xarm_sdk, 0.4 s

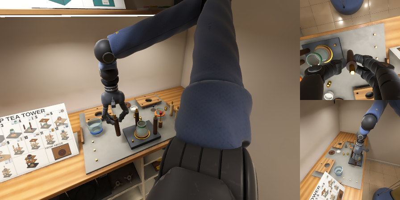R 516 -495 1007, 1 1 -100, 77 64 1, 14, tips 0 -18 176, 15 18 177, -15 19 178. Base. Head -62 32. Camera 96 -87 1482, 40 -75 -53, -88 -47 0
arm.set_servo_cartesian([516.0, -495.4, 1007.4, 179.3, 0.0, 129.9])
arm.set_gripper_position(76)
arm.move_thumb(0.0, -18.1, 175.8)
arm.move_index(15.2, 17.7, 177.3)
arm.move_middle(-15.2, 18.5, 177.8)
base.move(0.0, 0.0, 0.0)
head.move(-62.0, 31.9)

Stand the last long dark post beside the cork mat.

arm.set_servo_cartesian([456.6, -521.5, 1000.7, 180.0, -0.1, 129.9])
arm.set_gripper_position(0)
arm.move_thumb(0.0, -5.2, 170.8)
arm.move_index(15.2, 8.7, 174.2)
arm.move_middle(-15.2, 6.6, 173.8)
base.move(0.0, 0.1, 0.0)
head.move(-61.9, 32.0)
